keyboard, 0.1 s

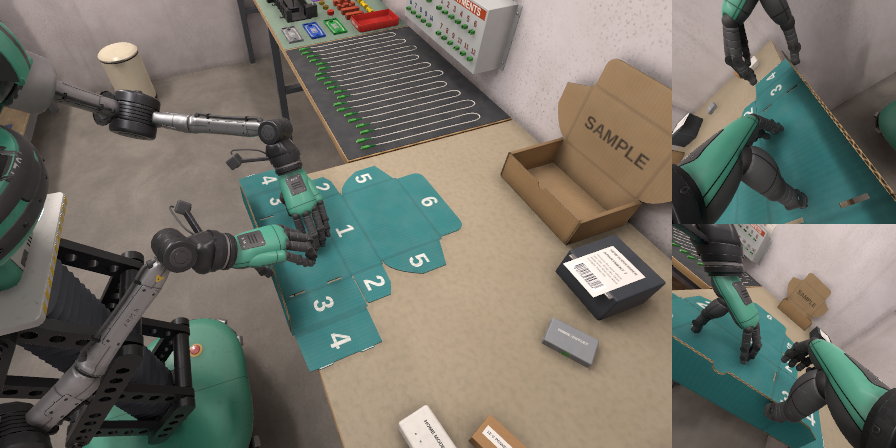R -115 606 426, 29 95 14, 86 -32 40, 69, tips 16 5 125, 21 89 125, 4 89 125, -13 90 122, -27 88 110. L -105 678 563, 3 100 -1, -43 2 90, 96, tips 15 10 123, 21 -105 124, 5 -109 125, -12 -107 122, -28 -104 102. Base. Camera 693, -3 76 65, 100 4 0

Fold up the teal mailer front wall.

R> a7 s2 i1 l1 x1 L> x8 middle 0 1 0
